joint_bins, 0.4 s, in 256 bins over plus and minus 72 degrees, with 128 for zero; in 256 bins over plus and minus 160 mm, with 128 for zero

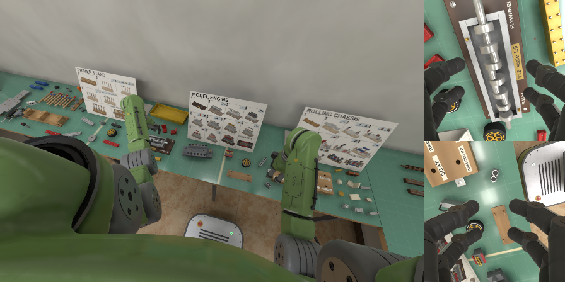R joints -2 -46 89 66 127 139 -36, 401 -188 191, 0 0 -100, -96 27 0, 32, tips 18 -24 146, 18 24 147, -18 23 147, -18 -23 147. L joints 35 10 42 43 40 -117 -10, 481 482 94, 0 -1 -100, -97 24 0, 66, tips 18 42 147, 18 -40 147, -18 -44 147, -18 44 147. Torso joints 811. Base. Camera 99 20 843, 50 13 -85, 26 -97 0

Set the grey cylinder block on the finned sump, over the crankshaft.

128 128 128 128 128 128 128 65 128 128 128 128 128 128 128 128 128 128 128 128 118 116 133 141 132 119 85 197 128 135 127 128 121 128 128 122 128 128 133 128 128 128 128 128
